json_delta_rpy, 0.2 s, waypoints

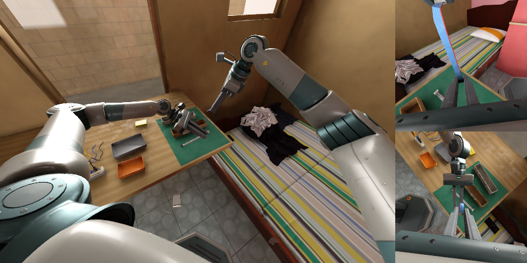R 612 176 249, -5 40 -91, 99 13 0, 17. L 595 209 75, 20 -79 -58, -97 -25 0, 17. Camera 130 37 591, 64 30 -70, 42 -91 0

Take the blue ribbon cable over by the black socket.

{"right": {"position": {"x": 7.6, "y": -6.1, "z": -14.3}, "rotation": {"roll": 2.2, "pitch": 0.0, "yaw": 0.0}, "grip": 0.11}, "left": {"position": {"x": 7.0, "y": 2.4, "z": 13.3}, "rotation": {"roll": 2.6, "pitch": 0.2, "yaw": -1.0}, "grip": 0.11}}
